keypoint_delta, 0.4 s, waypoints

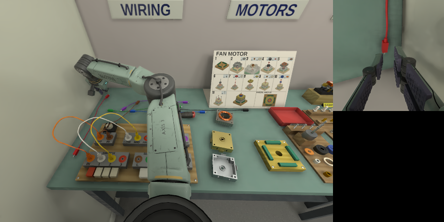R -367 449 646, -15 85 50, -96 -24 13, 19. Base. Camera 503, 0 69 73, 100 0 0

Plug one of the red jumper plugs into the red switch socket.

R500527501 B500500500
